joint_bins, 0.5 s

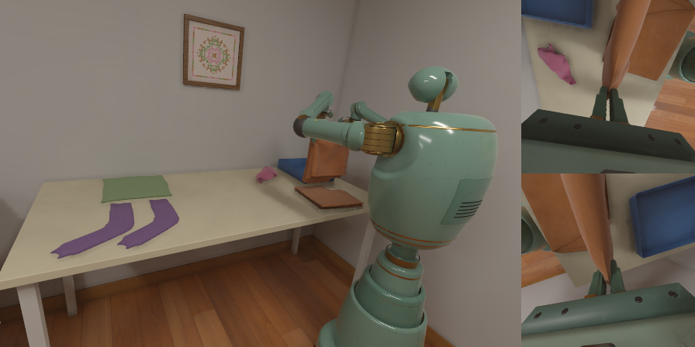R joints 85 19 -60 79 119 -138 12, 569 -116 297, 15 0 -99, 99 4 15, 8. L joints 91 23 -64 83 125 -137 17, 561 130 327, 17 0 -99, -98 -2 -17, 7. Torso joints 359. Base. Camera -586 971 564, 85 -41 -31, -40 -91 11

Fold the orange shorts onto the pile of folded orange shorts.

115 109 154 101 54 158 80 15 110 112 158 105 62 143 84 13 128 128 128 128
